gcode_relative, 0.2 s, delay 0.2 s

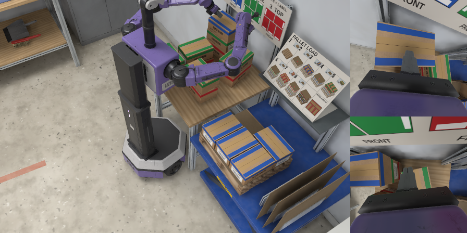R 694 -189 337, 53 12 -84, 6 -99 -10, 0. L 687 61 336, 60 -25 -76, -16 -97 19, 0. Base. Camera -744 -1200 1705, 37 47 -80, 77 -64 -2

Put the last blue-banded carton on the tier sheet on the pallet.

T1 G91 G1 X12.9 Y25.7 Z-3.3 A-0.9 B-1.4 C-1.2 S5.0
T2 G91 G1 X12.1 Y26.8 Z-3.3 A0.0 B0.1 C-0.8 S0.5
